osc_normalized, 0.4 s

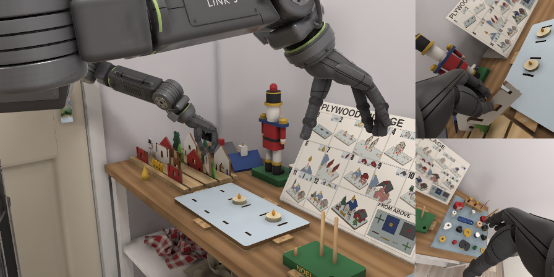R 500 -400 1117, 0 0 -100, 100 0 0, 81, tips 13 -10 103, 18 89 104, 3 90 105, -11 90 102, -24 88 86. L 450 292 885, 4 2 -100, -99 13 -4, 1, tips 13 -32 105, 20 -46 105, 5 -45 106, -9 -35 47, -18 -35 43. Base. Camera 203 -954 1280, 19 94 -27, 98 -21 -4

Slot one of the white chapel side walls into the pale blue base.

[0.000, 0.000, 0.000, 0.000, 0.000, 0.000, -1.00, 0.000, 0.000, 0.000, 0.000, 0.000, 0.000, 0.000, 0.000, 0.000, 0.000, 0.000, 0.000, 0.000, 0.000, 0.000, 0.104, -0.252, 0.000, 0.009, 0.006, -0.450, 1.00, 0.000, 0.000, 0.000, 0.000, 0.000, 0.000, 0.000, 0.000, 0.000, 0.000, 0.000, 0.000, 0.000, 0.000, 0.000, 0.000, 0.000, 0.000]
